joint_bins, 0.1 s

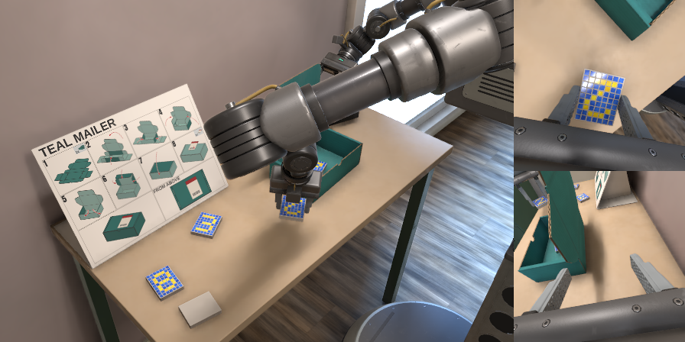R joints 63 31 -106 54 -14 48 43, 596 -166 140, 4 87 -50, 100 -2 4, 89. L joints 59 51 -104 114 -43 -33 78, 380 268 90, 16 -19 -97, -86 -52 -4, 57. Torso joints 924. Camera -104 973 875, 51 -60 -62, -76 -65 0

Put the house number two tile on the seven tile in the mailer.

128 128 128 128 128 128 128 207 134 111 131 128 108 122 169 109 128
